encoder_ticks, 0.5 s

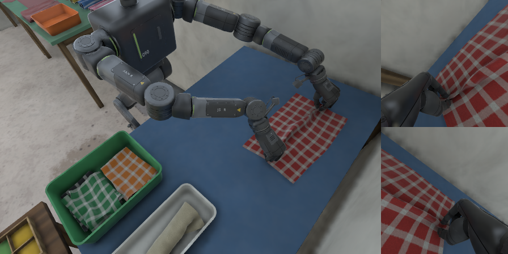R joints 80 0 -92 43 47 -60 68, 678 -9 16, 1 0 -100, 99 -17 1, 1, tips 15 32 124, 17 51 125, 6 44 65, -10 41 58, -21 41 53. L joints 74 25 -67 35 60 -45 1, 724 324 16, 3 14 -99, -99 14 -1, 0, tips 14 -36 124, 17 -50 125, 6 -44 66, -10 -40 59, -21 -40 53. Torso joints 271. Base. Camera 778 -454 740, -48 39 -79, 74 66 -12
2955,2044,1001,2543,2581,1364,2816,1,15,32,124,17,51,125,6,44,65,-10,41,58,-21,41,53,2886,2335,1280,2445,2731,1530,2055,0,14,-36,124,17,-50,125,6,-44,66,-10,-40,59,-21,-40,53,271,0,0,2048

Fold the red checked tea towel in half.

2962,2053,1003,2561,2581,1353,2820,0,16,40,122,18,44,122,6,44,65,-10,42,57,-21,40,53,2890,2344,1282,2462,2731,1516,2062,1,16,-42,122,19,-43,123,6,-45,64,-10,-42,58,-21,-41,53,271,0,0,2048
